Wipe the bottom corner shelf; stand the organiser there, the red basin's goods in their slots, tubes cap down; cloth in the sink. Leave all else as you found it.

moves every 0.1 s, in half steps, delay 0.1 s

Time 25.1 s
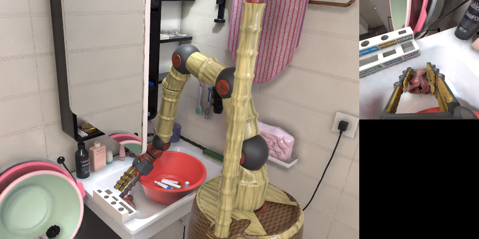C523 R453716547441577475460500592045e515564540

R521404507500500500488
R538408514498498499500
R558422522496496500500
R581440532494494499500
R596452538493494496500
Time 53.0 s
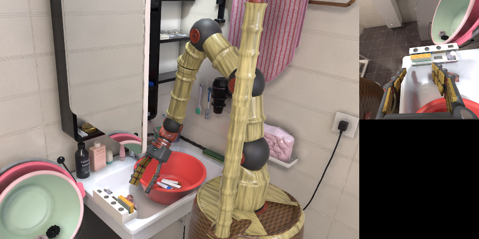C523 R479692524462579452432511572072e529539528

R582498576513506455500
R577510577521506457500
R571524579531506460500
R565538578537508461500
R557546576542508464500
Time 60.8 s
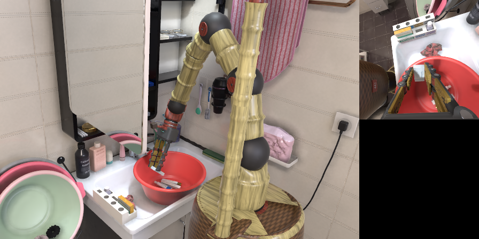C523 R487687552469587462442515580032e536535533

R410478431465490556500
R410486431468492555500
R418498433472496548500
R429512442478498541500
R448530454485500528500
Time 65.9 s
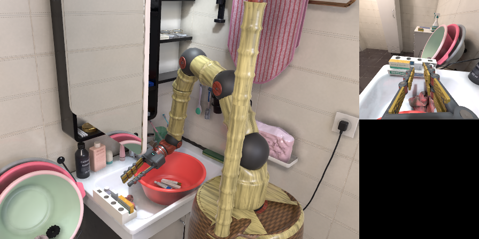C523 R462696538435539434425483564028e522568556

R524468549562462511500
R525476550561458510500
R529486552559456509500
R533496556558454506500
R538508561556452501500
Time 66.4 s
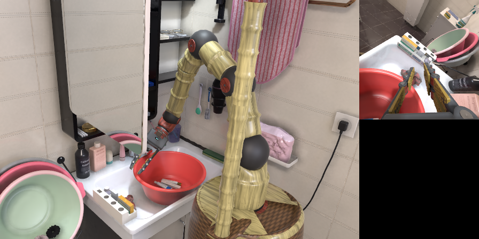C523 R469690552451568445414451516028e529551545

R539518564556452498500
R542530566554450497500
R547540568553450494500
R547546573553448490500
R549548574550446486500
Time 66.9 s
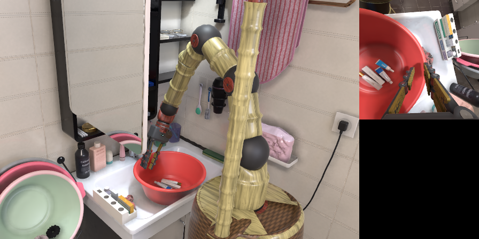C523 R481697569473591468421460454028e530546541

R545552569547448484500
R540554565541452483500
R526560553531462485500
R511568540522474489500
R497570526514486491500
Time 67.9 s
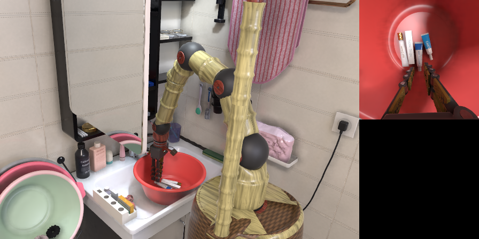C523 R490728592498600501454500411028e519564550

hold
hold
hold
R500498500
R498502499
R499506497501502503500
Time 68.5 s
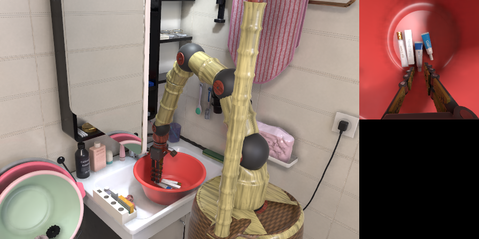C523 R490729592497600501454500411028e519565551

R499508497
R501508498
R501508498
R501508498
R500508500
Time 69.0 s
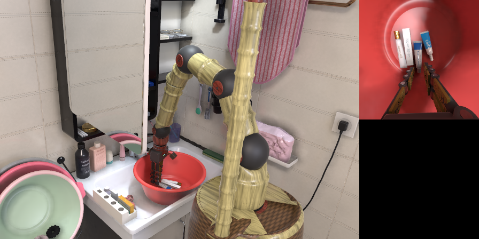C523 R490732591497600501453500412028e518567552

R502508501
R503506499
R501504498
R501504498
R501504498
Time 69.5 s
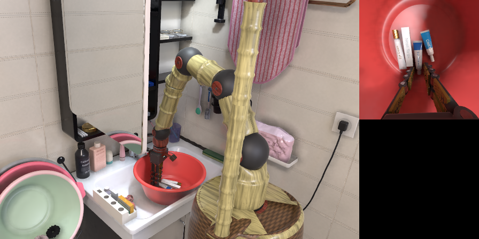C523 R490734591496600502453500412028e517569553

R503504499
R500504500
R501496498
hold
hold
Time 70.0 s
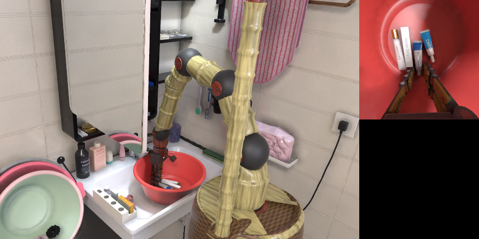C523 R490735591497600501453500412028e517570553

hold
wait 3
R503496499
R508494498
R524494488
R540496481
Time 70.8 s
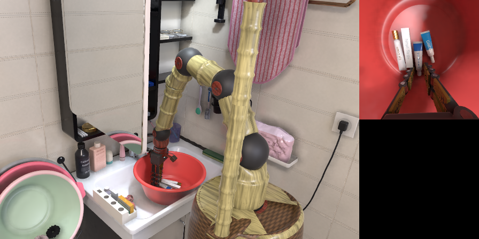C523 R491735591496600502453500412028e518570553

R547498475
R544496478
R529500484
R512502495501500498488
hold
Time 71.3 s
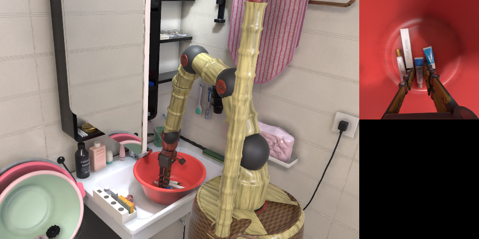C523 R500735586496600502453500412028e522567552

hold
hold
hold
hold
hold
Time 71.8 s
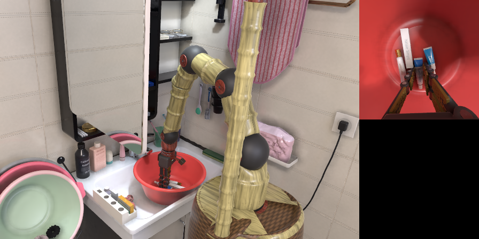C523 R500735586497600502453500412022e522567553

hold
R501494498500500500493
R501484498500500500504
R501474498
R501468498
R501470498
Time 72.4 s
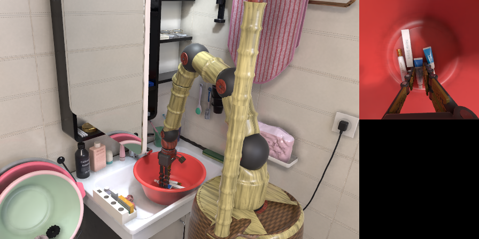C523 R500732586497600502453500412022e523565551

R501480498
hold
hold
hold
hold
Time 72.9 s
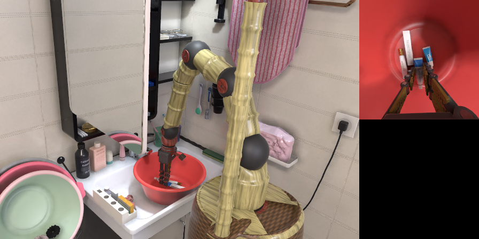C523 R500729586497600502453500412022e524562550

hold
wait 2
R506474494
R507450488499502502500
R503428472494514508500
R499424454484528514500
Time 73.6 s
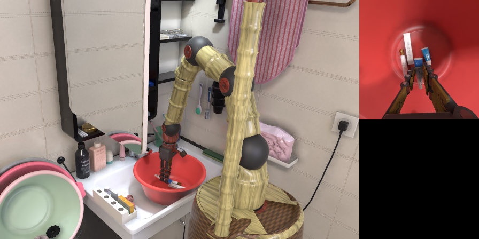C523 R501722584496600501451499413022e526558547

R488428442474542520500
R478436431463554523500
R473440427457558525500
R473440427454556523500
R474442425451556519500
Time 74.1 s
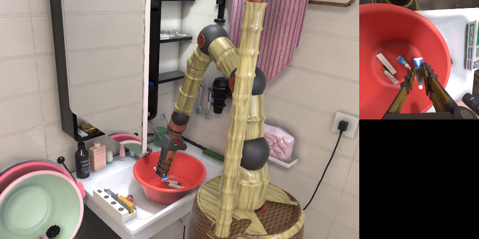C523 R496704567473594481422467447022e536546538

R473444424448554517500
R472450421444552515500
R470452420443550513500
R468458419440548511500
R466462416437546512500
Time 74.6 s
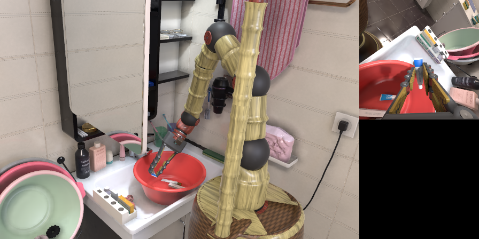C523 R487691547447574460417446511022e542543536

R465466413435542511500
R465468413434538510500
R464472410432534509500
R462476409430530508500
R461478411428524507500
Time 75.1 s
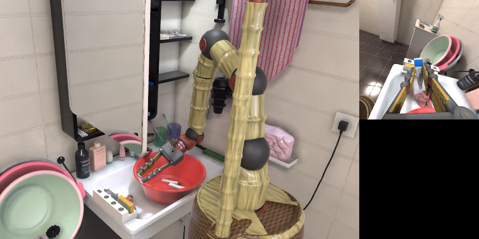C523 R477683524425541448435465567022e538550541

R462482414431520506500
R461496425443514506500
R460510435457508504500
R462522452476504503500
R466530466490502502500
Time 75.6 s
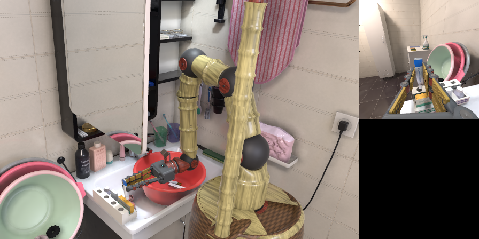C523 R465682504416510446446502584022e521569546

R477526479
R488516489
R497506496
R501500498
hold
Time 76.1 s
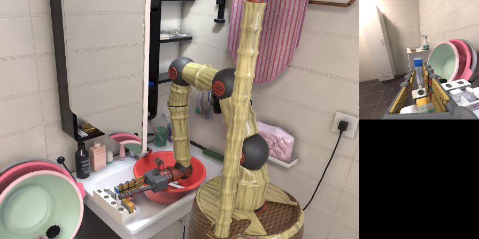C523 R460687500416508446447503584022e512577544

hold
hold
R504498502
R505502503
R505504503
R504504502
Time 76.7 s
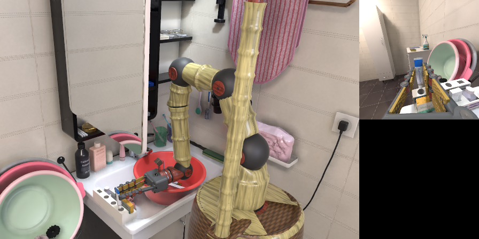C523 R460688501416508446446503584022e512578544

R502504501
R503504499
R504504500
R504506500
R504506500
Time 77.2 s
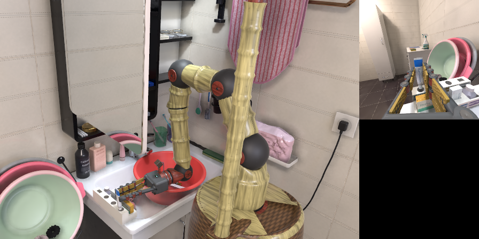C523 R460690501416508446446503584022e511580545

R504506502
R504506502
R504506502
R504506500
R504506500
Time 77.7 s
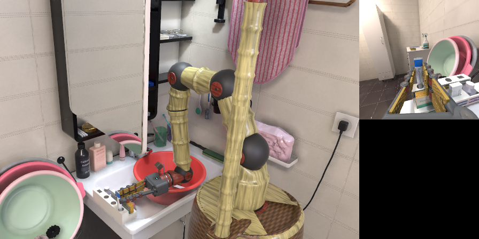C523 R461693501416508446446503584022e511582546

R504506502
R504506502
R504506500
R504506500
R502506501
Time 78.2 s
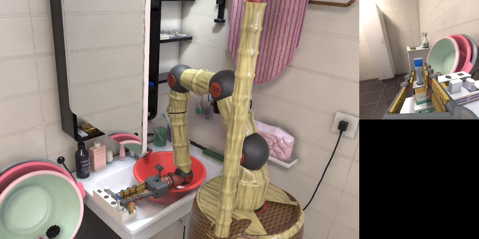C523 R461695501416508446446503584022e511585547

R502506501
R504504500
R504500500
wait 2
R503496499500500500510
hold
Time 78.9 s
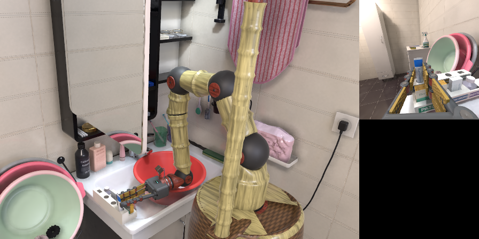C523 R461697501416508446447503584022e511587548

hold
hold
hold
hold
hold
hold
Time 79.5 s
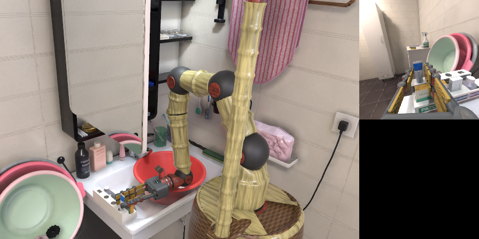C523 R461697501416508446447503584032e511587548

R511496506
R522492514
R539484525502498501497
R553478537511494501500
R557474546526488502500
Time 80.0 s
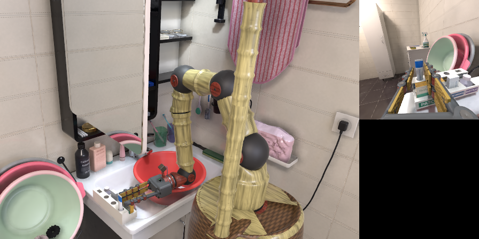C523 R465696504416509446446503584032e516586552

R551470552544478503500
R546468554554468504500
R543470555558462506500
R543474555559458509500
R543478559557456508500
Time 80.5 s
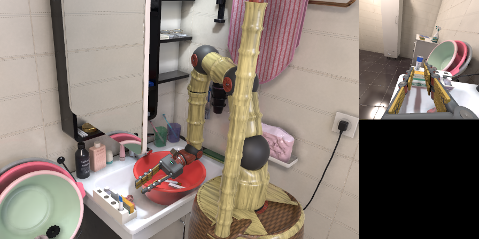C523 R479689518428529437430471566029e534564551

R546488563556454510500
R547498568556456510500
R547508573557458508500
R549518574558458506500
R549528578559460504500
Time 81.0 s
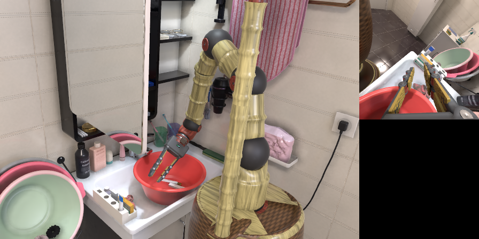C523 R492687535450559436418443512029e541549543

R549536583563460502500
R550540585564460500500
R549542587563458497500
R550542585560458494500
R549542587560456489500
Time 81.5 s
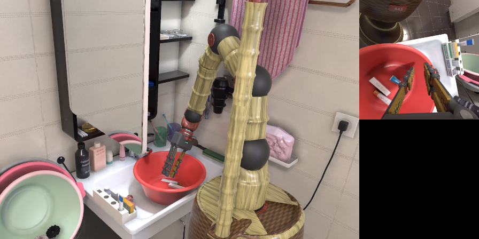C523 R506698557469587462427452451029e545544537

R548542585557454487500
R546544579551456484500e485514510
R539552566542464484500e481526524
R528562549530474487500e477538535
R520568531518486492500e476548544
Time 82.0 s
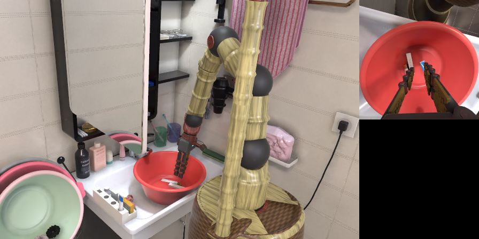C523 R519711579487599497451491413029e544547538

R511566517
R508554506505498498500
R504536500
R503516499
R502504496
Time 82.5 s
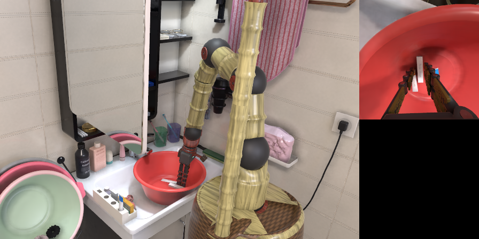C523 R522727584491600504457500410029e541559547

hold
hold
hold
R499500497
R500506496499500502500
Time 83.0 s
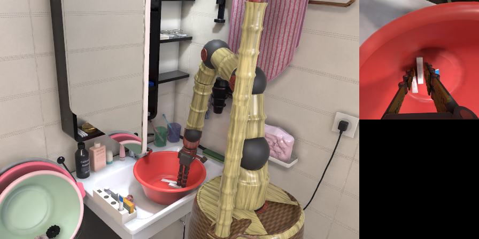C523 R522728583491599505457501410029e541560547

R501508494
R500508496
R499508497
R501508498500500500500
R501508498
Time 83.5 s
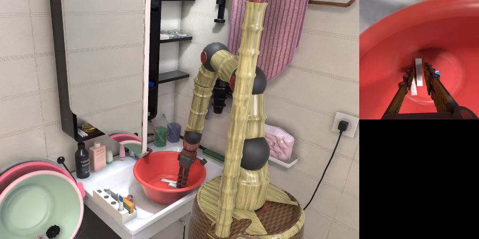C523 R522731583491599504457500410029e541562547

R501508498
R501508498
R501508498
R502506496
R501504498
